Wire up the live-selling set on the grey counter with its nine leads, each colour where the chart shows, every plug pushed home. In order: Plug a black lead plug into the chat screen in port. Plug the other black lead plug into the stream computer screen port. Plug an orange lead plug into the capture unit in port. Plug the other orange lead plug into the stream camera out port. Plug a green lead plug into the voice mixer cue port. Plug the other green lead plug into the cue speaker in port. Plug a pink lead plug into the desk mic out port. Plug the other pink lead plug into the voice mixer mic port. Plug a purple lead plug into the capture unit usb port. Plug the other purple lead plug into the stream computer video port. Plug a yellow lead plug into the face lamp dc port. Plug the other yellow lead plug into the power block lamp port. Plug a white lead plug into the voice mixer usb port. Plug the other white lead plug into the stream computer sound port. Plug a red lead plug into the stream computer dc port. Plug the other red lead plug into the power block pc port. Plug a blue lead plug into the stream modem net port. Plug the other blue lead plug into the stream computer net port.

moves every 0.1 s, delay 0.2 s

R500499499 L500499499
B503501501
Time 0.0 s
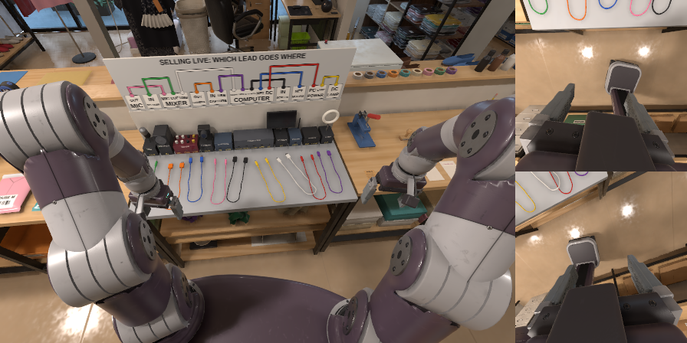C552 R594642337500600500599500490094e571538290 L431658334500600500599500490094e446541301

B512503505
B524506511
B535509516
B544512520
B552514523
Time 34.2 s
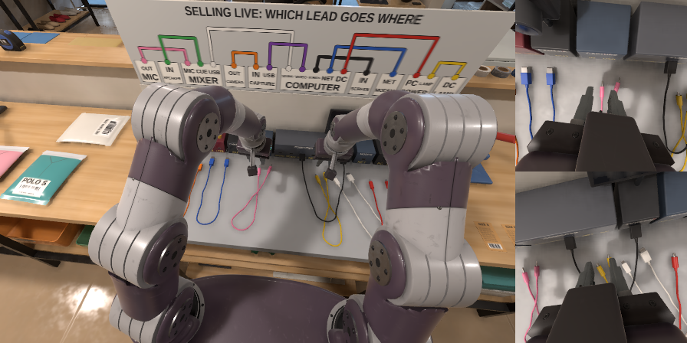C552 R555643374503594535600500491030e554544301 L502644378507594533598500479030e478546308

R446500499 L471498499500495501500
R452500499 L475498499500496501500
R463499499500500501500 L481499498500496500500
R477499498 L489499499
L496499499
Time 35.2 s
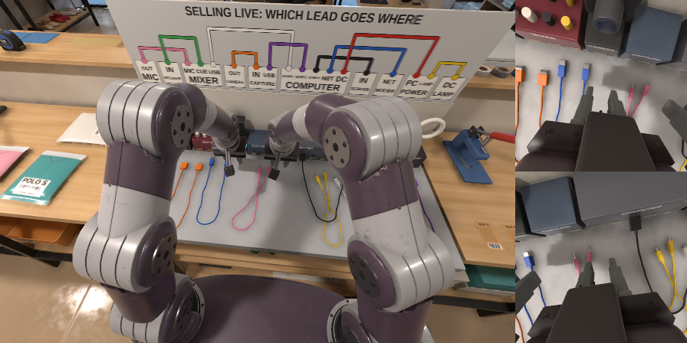C552 R521643373503594534600500491030e538547302 L484643377504594534600500490030e470544307

B500511500
B500523500
B500535500
B500546500
B500555500
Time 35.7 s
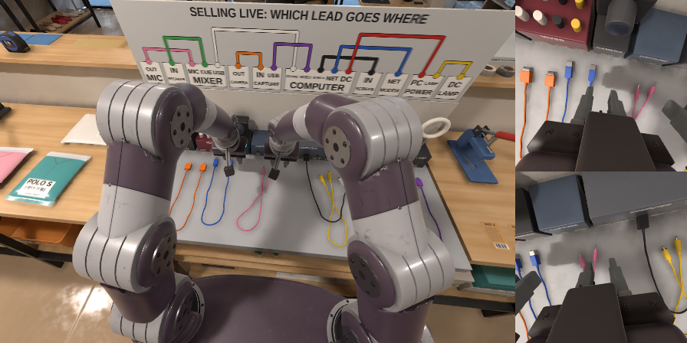C552 R520643374503594534600501491030e538547302 L483643378503594534600500490030e470544307

B500561500
B499564500
B499565500
B500564500
B500560500
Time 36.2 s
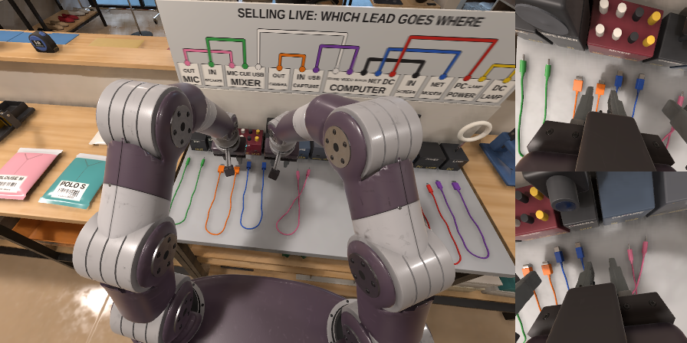C552 R521643373503594534600500491030e542546301 L484643377503594533600500490030e474544306

B500554500
B500546500
B500535500
B500523500
B500511500
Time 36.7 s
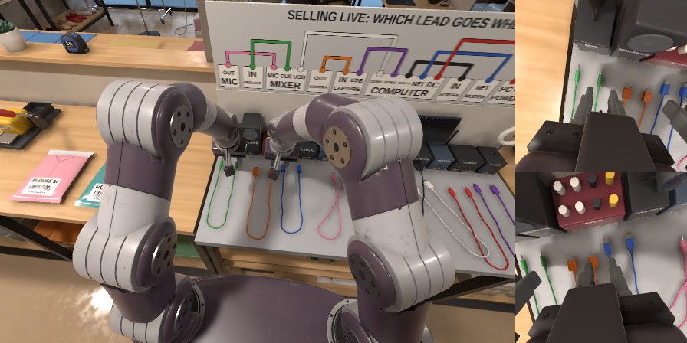C552 R522643373503594534600500491030e542546301 L485644377504594533599500490030e474544306

hold
hold
hold
hold
hold
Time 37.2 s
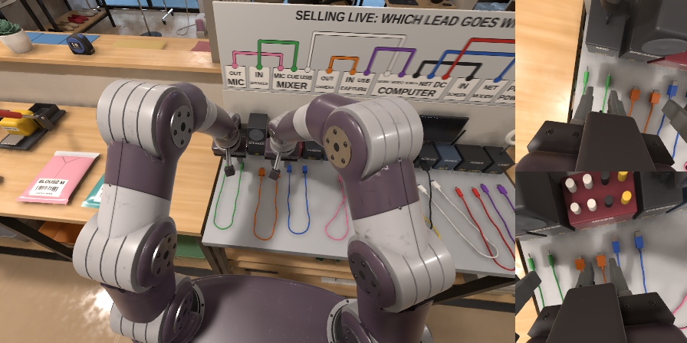C552 R521643373503594534600500491030e538546302 L484643378503594534599500490030e470544307

hold
hold
R501510499500499500500
R500520498500498500500
R500527498
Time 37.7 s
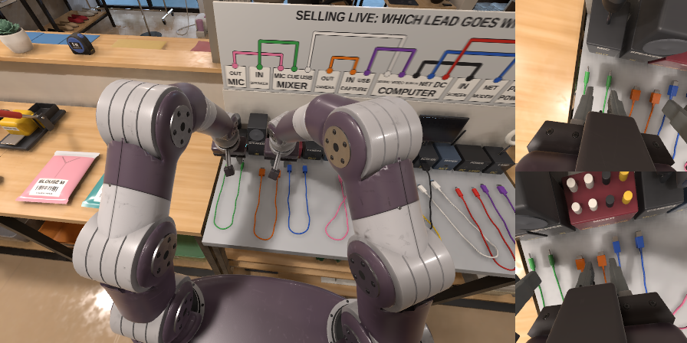C552 R521643374503594534600500491030e538547302 L484643378503594534600500490030e470544307

R500528499
R500522499
R500515498500499501500
R500507498
hold
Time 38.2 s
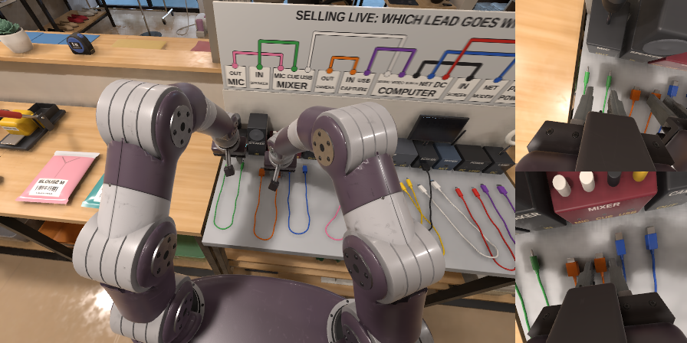C552 R521656373502594534600500493030e536552307 L484643377503594534600500490030e470544307

hold
R500499499501500500470
hold
hold
hold
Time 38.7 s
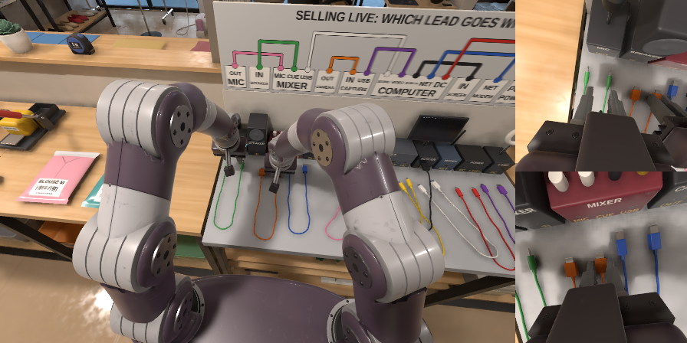C552 R521657373502594534600501493021e536553308 L484643377503594534600500490030e470544307

hold
hold
hold
R501499499
R502499500
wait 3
R500490499
R500479498
